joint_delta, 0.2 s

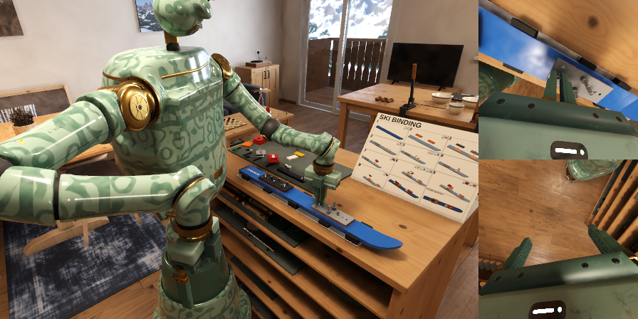R joints 11 88 -29 134 100 -90 73, 282 -371 175, 1 0 -100, -1 100 0, 110. L joints 38 20 -44 87 81 -125 -20, 456 154 62, -1 0 -100, 97 -25 -1, 8. Torso joints 438. Base. Camera 529 -735 653, -35 83 -44, 93 37 -4

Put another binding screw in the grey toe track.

L500499500497497503497492 B500500500
